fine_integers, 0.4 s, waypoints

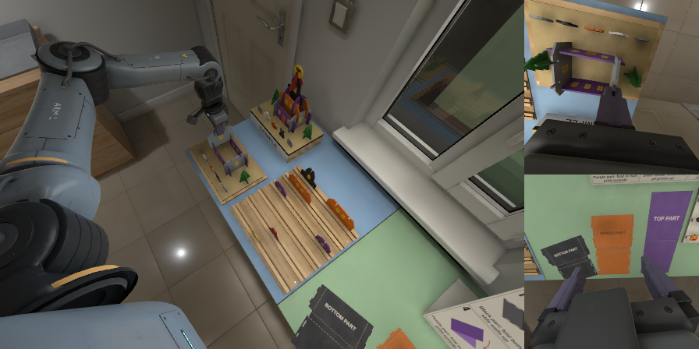R 371 -385 254, 0 0 -100, 0 -100 0, 94. L 448 558 149, -1 1 -100, 16 99 1, 3. Base. Head 47 63. Camera 203 47 838, 31 34 -89, 74 -68 0
37058,-38477,25392,-31388,-7,-23,9400,44841,55789,14854,-2459,-31238,-97,268,0,0,0,8282,10981

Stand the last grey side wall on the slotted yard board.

37054,-38509,25419,-31388,-7,-19,9400,44741,55726,13722,-2455,-31239,-96,0,4,-2,-2,8272,10982
